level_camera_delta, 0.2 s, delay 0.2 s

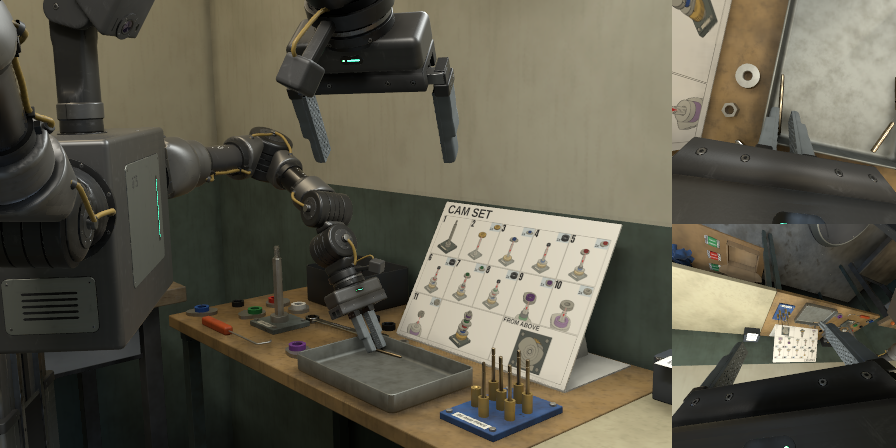R 41 49 700, 20 82 54, -94 0 35, 110. L 61 481 1436, 36 88 -32, -79 11 -60, 15. Base. Camera 502, 0 17 99, 100 3 0

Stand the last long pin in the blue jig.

R500500500 L498503498493500510499 B500500500
